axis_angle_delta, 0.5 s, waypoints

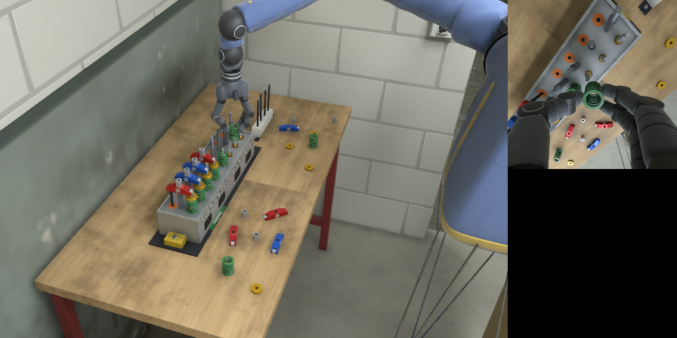R 858 -234 220, -1 1 -100, -77 -64 0, 25, tips 0 -25 176, 15 23 178, -15 23 178. Base. Camera 251 1156 1162, 29 -75 -60, -93 -36 0

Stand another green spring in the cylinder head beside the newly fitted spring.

position: 2.0 -0.2 0.1; rotation: -0.67 -0.74 -0.10 0.4; gripper: 1.0; thumb: 0.0 0.8 -0.2; index: 0.0 -0.7 -0.2; middle: 0.0 -0.6 -0.2
base: 0.0 0.0 0.0
